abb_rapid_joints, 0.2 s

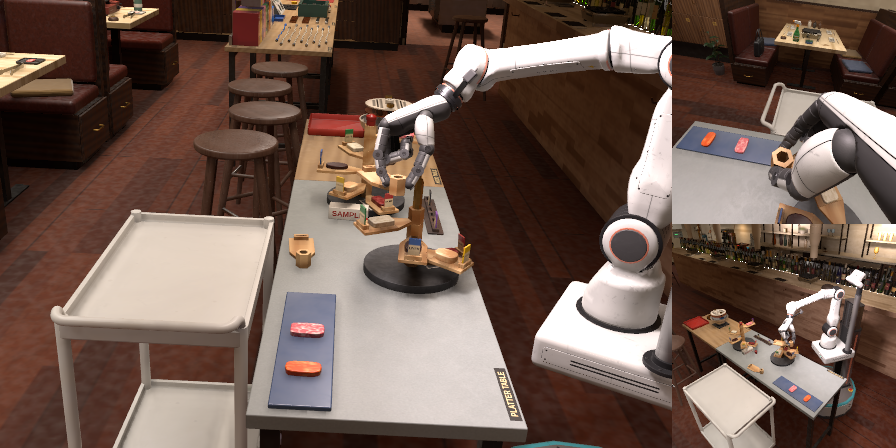R joints 1 -11 116 29 64 -51, 512 173 288, -17 45 -88, 93 37 1, 12, tips 21 45 176, 22 92 178, 9 64 88, -14 60 80, -31 59 73. Torso joints 413. Base. Camera -89 1497 789, 45 -80 -39, -86 -51 5
MoveAbsJ [1.3,-10.8,116.1,28.8,63.8,-51.5], vmax, fine, tool0;
g_MoveTo 11.6;
Set_thumb [21.3,45.2,175.9];
Set_index [21.8,92.0,177.5];
Set_middle [9.4,64.0,88.5];
Set_ring [-14.1,60.4,79.9];
Set_little [-30.9,59.4,72.6];
Set_torso [412.6];
Set_base [0.0,0.0,0.0];

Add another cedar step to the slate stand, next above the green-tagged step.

MoveAbsJ [8.3,-2.6,106.2,24.4,78.7,-66.7], vmax, fine, tool0;
g_MoveTo 0.0;
Set_thumb [23.6,70.2,167.9];
Set_index [25.7,67.1,169.0];
Set_middle [9.4,64.1,88.4];
Set_ring [-14.7,60.0,80.4];
Set_little [-30.2,59.0,73.0];
Set_base [-0.3,0.1,0.0];
